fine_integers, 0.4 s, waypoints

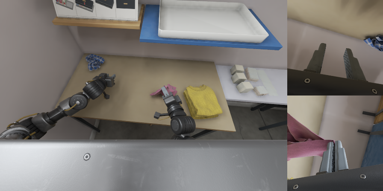R 432 -107 957, 95 24 -21, 9 43 90, 3. L 586 215 886, 85 -15 -50, 13 99 -7, 36. Base. Head 0 60. Camera 117 0 1442, 50 0 -87, 0 -100 0
43234,-10710,95652,8475,17023,9970,257,58555,21518,88580,894,20954,-1554,3596,0,0,0,11,10475

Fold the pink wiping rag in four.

43242,-10720,96050,8469,17023,9966,514,58565,21507,88580,896,20954,-1552,3596,-11,0,0,11,10473
